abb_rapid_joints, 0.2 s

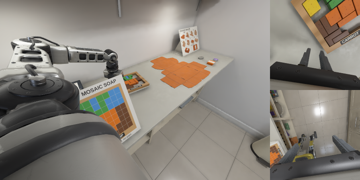R joints -17 136 40 104 -45 91 -142, 365 -255 393, 0 0 -100, 0 -100 0, 110. L joints 71 93 -89 95 -91 72 32, 333 531 76, 1 0 -100, 50 -87 1, 30. Torso joints 480. Base. Head 49 42. Camera 95 63 499, 49 56 -67, 75 -66 0
T_ROB_R: MoveAbsJ [-17.3,135.5,39.9,104.3,-44.7,91.5,-141.9], vmax, fine, tool0;
T_ROB_R: g_MoveTo 110.0;
T_ROB_L: MoveAbsJ [71.0,92.7,-88.5,94.6,-90.6,71.9,31.8], vmax, fine, tool0;
T_ROB_L: g_MoveTo 29.9;
Set_torso [479.6];
Set_base [0.0,0.0,0.0];
Set_head [48.7,42.1];

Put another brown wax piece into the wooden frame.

T_ROB_R: MoveAbsJ [-17.4,135.6,39.9,104.3,-44.7,91.4,-141.9], vmax, fine, tool0;
T_ROB_L: MoveAbsJ [70.2,95.6,-88.8,97.1,-90.0,71.1,34.3], vmax, fine, tool0;
Set_head [48.6,42.1];
